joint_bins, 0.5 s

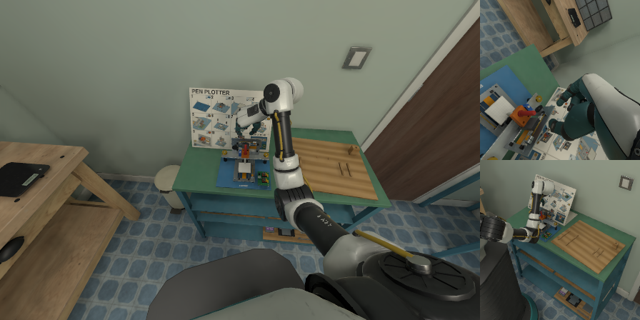R joints 41 8 105 46 -111 -61, 554 -176 234, 34 -4 -94, 16 99 1, 14, tips 15 26 124, 15 67 125, 7 44 74, -10 40 66, -21 39 60. Torso joints 358. Base. Head -15 48. Camera 83 -24 655, 62 -17 -76, -26 -97 1

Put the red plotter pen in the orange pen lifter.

done
